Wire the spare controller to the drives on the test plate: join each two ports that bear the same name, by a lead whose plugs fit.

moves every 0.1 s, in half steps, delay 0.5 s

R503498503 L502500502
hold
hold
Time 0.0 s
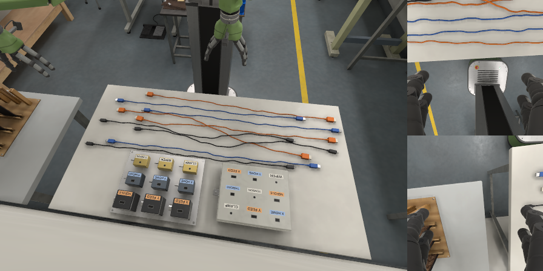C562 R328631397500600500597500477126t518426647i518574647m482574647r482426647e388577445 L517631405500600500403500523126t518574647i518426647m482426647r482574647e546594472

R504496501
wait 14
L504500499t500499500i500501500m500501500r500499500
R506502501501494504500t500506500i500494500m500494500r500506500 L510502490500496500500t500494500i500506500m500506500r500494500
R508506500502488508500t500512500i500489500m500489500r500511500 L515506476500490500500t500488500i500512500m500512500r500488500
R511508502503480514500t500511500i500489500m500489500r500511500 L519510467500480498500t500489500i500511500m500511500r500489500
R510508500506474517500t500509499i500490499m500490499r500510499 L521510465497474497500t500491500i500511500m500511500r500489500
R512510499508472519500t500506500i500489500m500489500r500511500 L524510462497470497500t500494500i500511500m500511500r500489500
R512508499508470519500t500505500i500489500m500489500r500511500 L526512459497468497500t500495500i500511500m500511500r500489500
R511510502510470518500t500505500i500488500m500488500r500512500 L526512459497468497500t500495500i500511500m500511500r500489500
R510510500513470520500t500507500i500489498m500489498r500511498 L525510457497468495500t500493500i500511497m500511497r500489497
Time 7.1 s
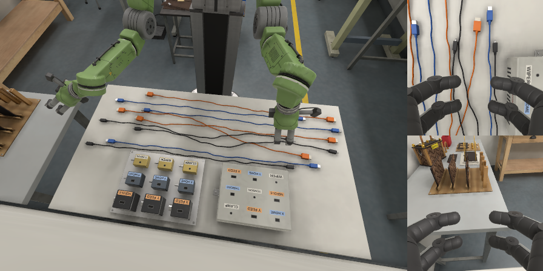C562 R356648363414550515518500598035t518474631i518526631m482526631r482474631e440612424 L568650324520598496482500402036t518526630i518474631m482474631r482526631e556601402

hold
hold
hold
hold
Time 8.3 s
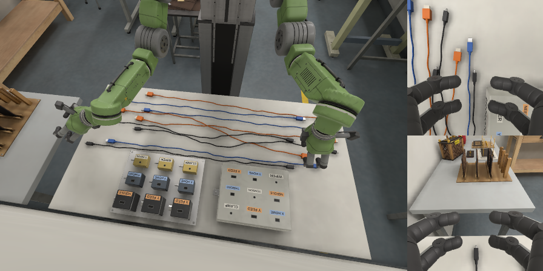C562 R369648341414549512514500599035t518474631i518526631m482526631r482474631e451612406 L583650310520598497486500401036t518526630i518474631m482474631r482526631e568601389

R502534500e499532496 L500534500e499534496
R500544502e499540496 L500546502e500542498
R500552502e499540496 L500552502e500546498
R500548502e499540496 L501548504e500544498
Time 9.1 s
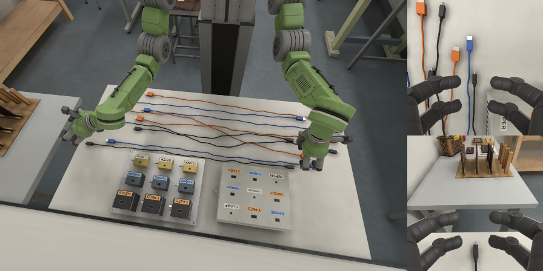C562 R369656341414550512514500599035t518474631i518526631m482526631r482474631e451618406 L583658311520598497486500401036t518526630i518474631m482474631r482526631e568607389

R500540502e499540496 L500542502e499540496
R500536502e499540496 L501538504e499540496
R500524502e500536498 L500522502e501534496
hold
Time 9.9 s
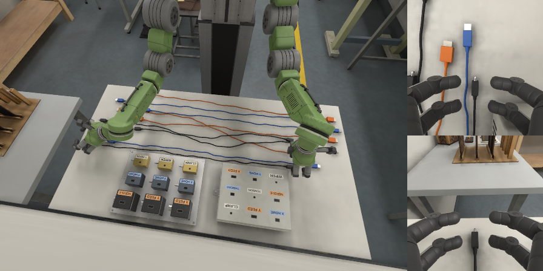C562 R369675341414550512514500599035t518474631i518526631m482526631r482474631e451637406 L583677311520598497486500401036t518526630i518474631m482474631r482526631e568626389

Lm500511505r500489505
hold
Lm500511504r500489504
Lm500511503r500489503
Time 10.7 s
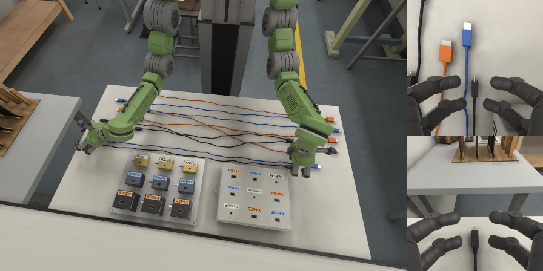C562 R369675341414550512514500599035t518474631i518526631m482526631r482474631e451639406 L582677311520598497486500401036t518526630i518474631m482484636r482516636e568628389

Lm500494505r500506505
hold
hold
Rm500489505r500511505
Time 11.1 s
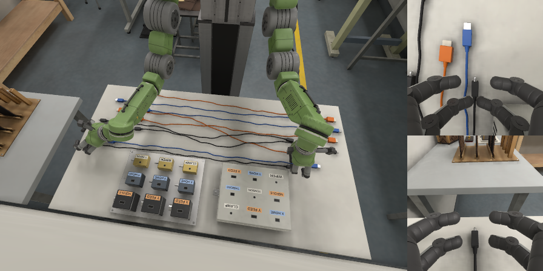C562 R369675341414550512514500599035t518474631i518526631m482526631r482474631e451639406 L582677311520598497486500401036t518526630i518474631m482490640r482510640e568628389

hold
Rm500489504r500511504
Rm500489503r500511503
Rm500492504r500508504
Rm500496504r500504504
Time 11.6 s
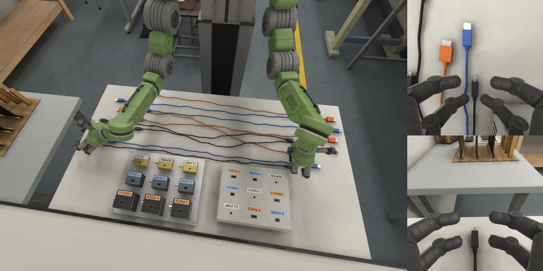C562 R369675341414550512514500599035t518474631i518526631m482526631r482474631e451639406 L582677311520598497486500401036t518526630i518474631m482484646r482516646e568628389

Rm500502505r500498505
Rm500505506r500495506
Rm500506505r500494505
hold
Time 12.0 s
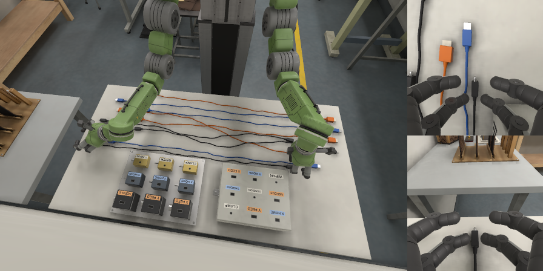C562 R369675341414550512514500599035t518474631i518526631m482513637r482487637e451639406 L582677311520598497486500401036t518526631i518474631m482484646r482516646e568628389

hold
R504514501 L503510505
R506530501 L504520507
R504530501 L501520506
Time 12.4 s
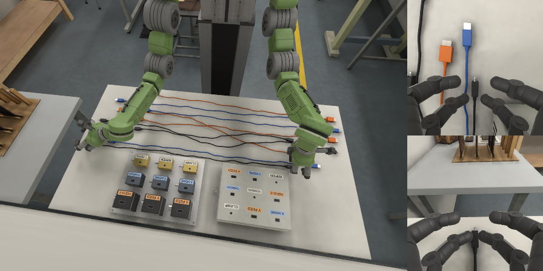C562 R369675341414550512514500599035t518474631i518526631m482514645r482486644e451639406 L582677311520598497486500401036t518526630i518474631m482484646r482516646e568628389

R500520502 L501514504
R500512502 L500508502
L500504502
R500500502 L502506508500496500500
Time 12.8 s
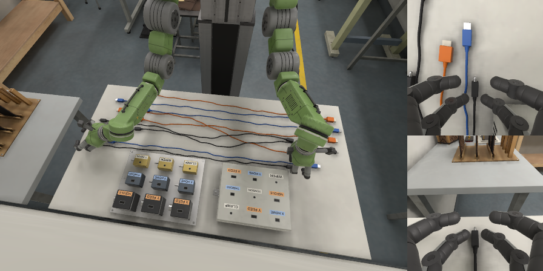C562 R370677341414550512514500599035t518474631i518526631m482516646r482484646e451639406 L583679311520598497486500401036t518526630i518474631m482484646r482516646e568629390

L503510512500492500500
L502508510
L501502504500498500500
hold
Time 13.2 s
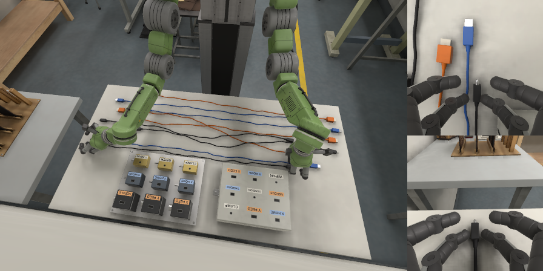C562 R370682341414549512514500599035t518474631i518526631m482516646r482484646e451639405 L583682311520598497486500401036t518526630i518474631m482484646r482516646e568630390

hold
Lm500510499r500490499
Lm500517494r500483494
hold
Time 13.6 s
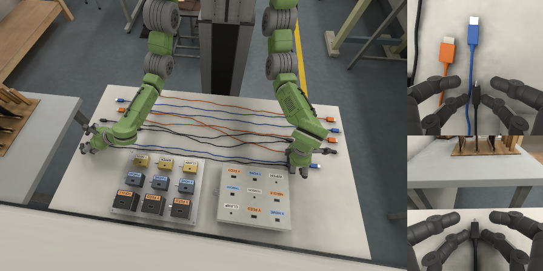C562 R370682341414550512514500599035t518474631i518526631m482516646r482484646e451638405 L583683313521598498489500401036t518526630i518474631m482484646r482516646e568631391

Lm500523488r500477488
Lm500524487r500476487
hold
hold
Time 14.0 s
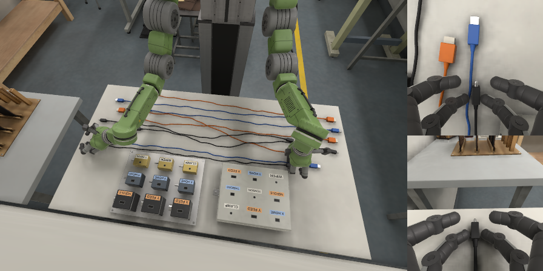C562 R370682341414550512514500599035t518474631i518526631m482516646r482484646e451638405 L583684313521598498490500401036t518526630i518474631m482485646r482515646e568631391

hold
hold
hold
Rm500490499r500510499
Rm500483494r500517494
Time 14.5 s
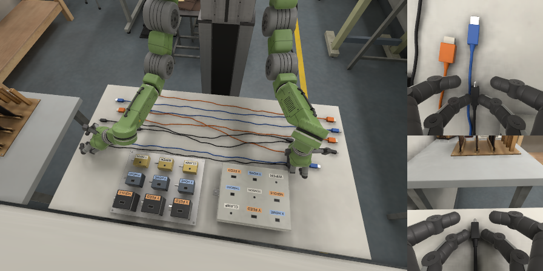C562 R370682341414550512514500599035t518474631i518526631m482516646r482484646e451638405 L583684313521598498490500401036t518526630i518474631m482489645r482512645e568631391

hold
Rm500476487r500524487
hold
hold
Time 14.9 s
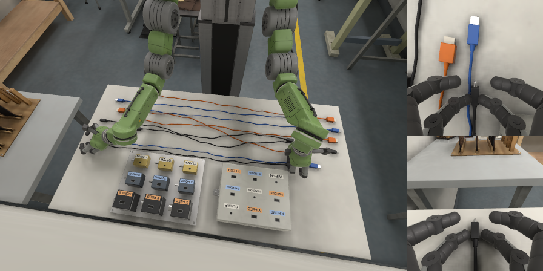C562 R370682341414550512514500599035t518474631i518526631m482514646r482486646e451638405 L583684313521598498490500401036t518526630i518474631m482489645r482512645e568631391

hold
hold
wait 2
L501494514500504500500
L504490528500508500500
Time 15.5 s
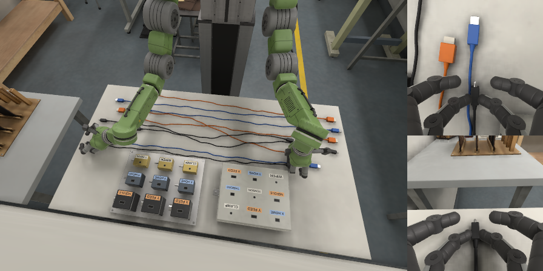C562 R370682341414550512514500599036t518474631i518526631m482512645r482488645e451638405 L583684313521598498490500401036t518526630i518474631m482489645r482512645e568631391

L508492543500514500500
L510496551500518500500
L509502547500516500500
L506504536500510500500
L505506521
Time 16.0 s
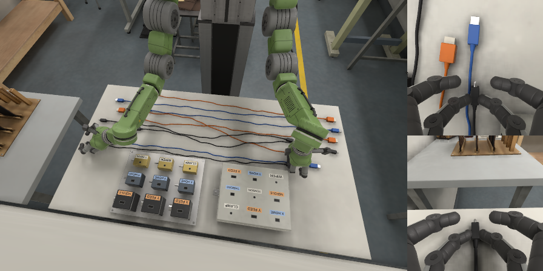C562 R370682341414550512514500599036t518474631i518526631m482512645r482488645e451638405 L583683314521598498487500401036t518526630i518474631m482489645r482512645e568632394

L502504510
L501504504502500500500
hold
hold
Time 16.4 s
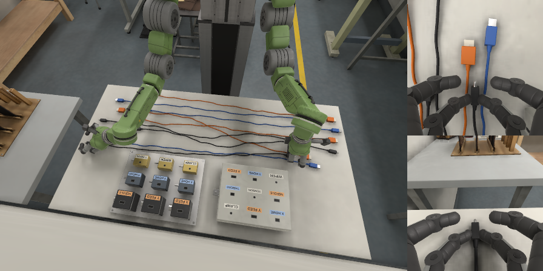C562 R370682341414550512514500599036t518474631i518526631m482512645r482488645e451638405 L585683324520598495476499403036t518526630i518474631m482489645r482512645e568636404

hold
Lm500492500r500508500
Lm500487499r500513499
Lm500486499r500514499
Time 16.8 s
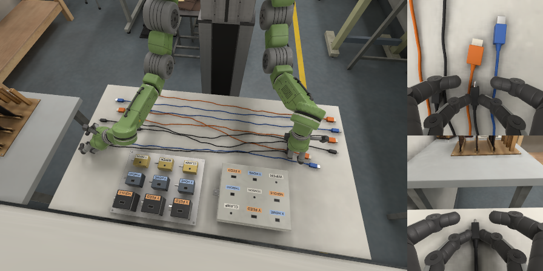C562 R370682341414550512514500599036t518474631i518526631m482512645r482488645e451638405 L585684325520598495476500403036t518526630i518474631m482489645r482512645e568636405

Lm500492500r500508500
Lm500502502r500497502
Lm500506502r500493502
Lm500506501r500493501
hold
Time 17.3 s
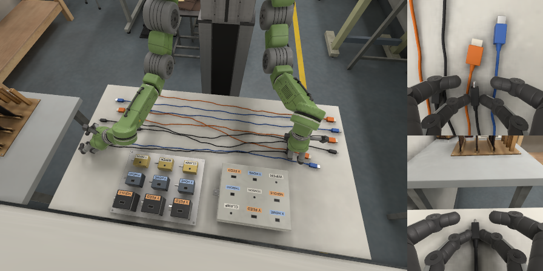C562 R370682341414550512514500599036t518474631i518526631m482512645r482488645e451638405 L585684326520598495476500403036t518526630i518474631m482481644r482519645e568636405

Lm500503500
Lr500499500
hold
hold
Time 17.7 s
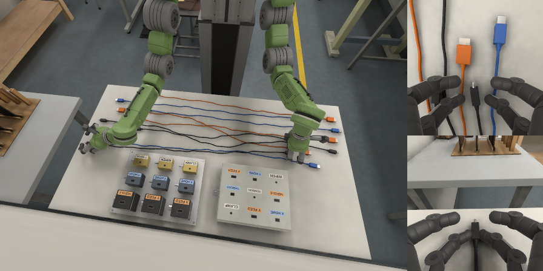C562 R370682341414550512514500599036t518474631i518526631m482512645r482488645e451638405 L585683326520598495476500403036t518526630i518474631m482479646r482521646e568636405

L498498502498498490500
L497498503496496481500
L495496503494496473500
L494496501495494468500
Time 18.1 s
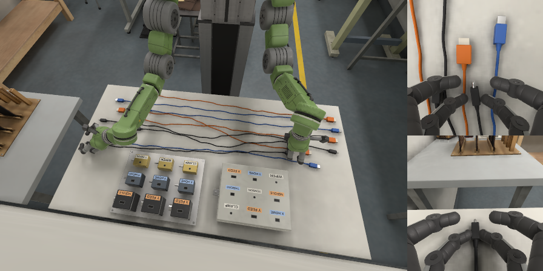C562 R370682341414550512514500599036t518474631i518526631m482512645r482488645e451638405 L585683326520598495476500403035t518526631i518474631m482482646r482517646e568636404

L492496502494492464500
L492496502492492465500
L492498502492494465500
L492498502494494463500
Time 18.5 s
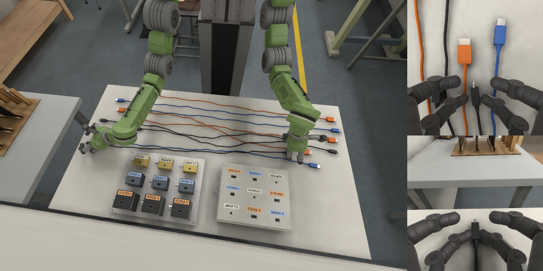C562 R370682341414550512514500599036t518474631i518526631m482512645r482488645e451638405 L585683326527596494477501403036t518526630i518474631m482483646r482517646e567636405

L493498504494494463500
L493500504494494464500
L492500502494494464500
L492500502494492466500
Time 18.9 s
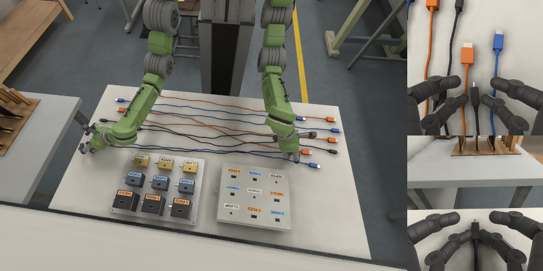C562 R370682341414550512514500599036t518474631i518526631m482512645r482488645e451638405 L584682326550586492482502402036t518526630i518474631m482483646r482517646e562638407

L495500503494494473500
L497500503496498481500
L498500502497498488500
L500500502499498494500
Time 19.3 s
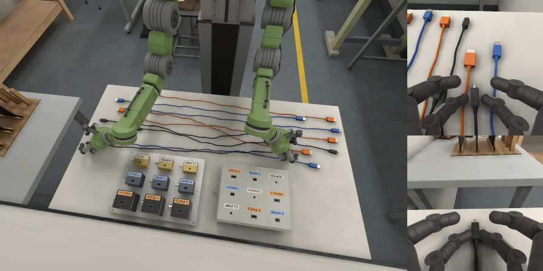C562 R370682341414550512514500599036t518474631i518526631m482512645r482488645e451638405 L583681326574567492488501401036t518526630i518474631m482484646r482517646e557639405

hold
hold
hold
hold
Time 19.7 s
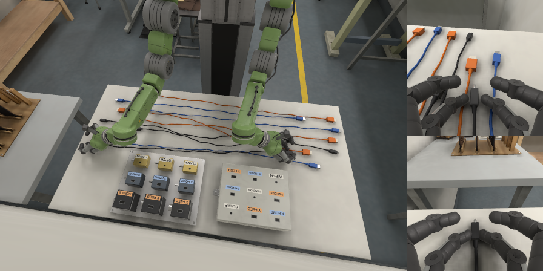C562 R370682341414550512514500599036t518474631i518526631m482512645r482488645e451638405 L581681326585552492491500400036t518526630i518474631m482484646r482517646e554638403

hold
L502500502
L504500501
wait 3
Lm500517494r500483494
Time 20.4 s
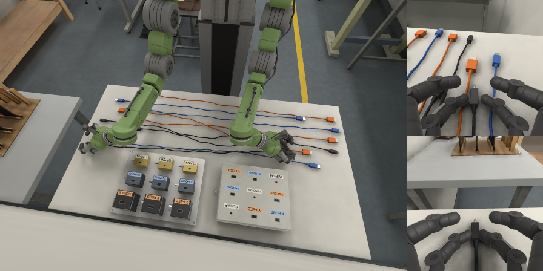C562 R370682341414550512514500599036t518474631i518526631m482512645r482488645e451638405 L581681326586550493492500400036t518526630i518474631m482484646r482517646e554638403

hold
Lm500517494r500483494
Lm500522490r500478490
Lr500478489
hold
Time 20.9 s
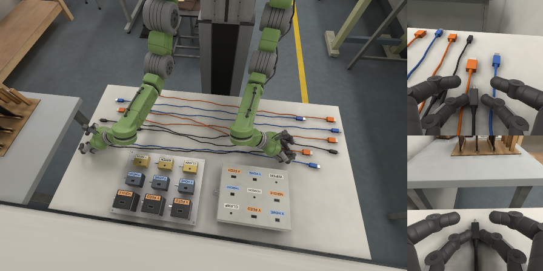C562 R370682341414550512514500599036t518474631i518526631m482512645r482488645e451638405 L582681326586550493492500400036t518526630i518474631m482484646r482516646e554638403

hold
hold
hold
R506478501498502498500 L498480500498498500500
